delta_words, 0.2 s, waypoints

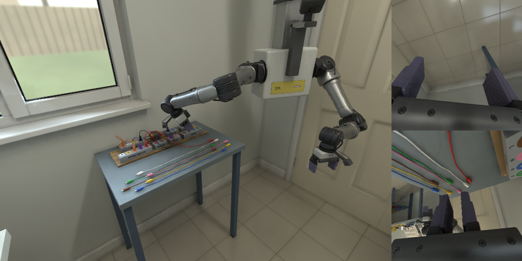R -58 449 980, 52 84 11, -22 0 98, 17. L 587 606 784, 0 100 0, -99 0 -15, 94. Base. Camera 1371, -2 43 90, 100 5 0

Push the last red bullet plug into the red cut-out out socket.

R right 31 down 17 away 12 tipaway 5 ccw 9 tipright 14 L right 0 B500500500
